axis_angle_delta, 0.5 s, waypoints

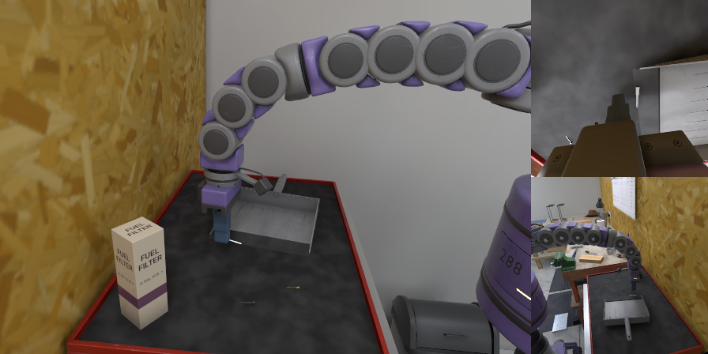R 699 -167 33, -1 0 -100, -34 -94 0, 0. Camera 703 461 427, -13 -92 -38, -99 11 6

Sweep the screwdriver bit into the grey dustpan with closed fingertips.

position: -0.9 -0.9 -1.9
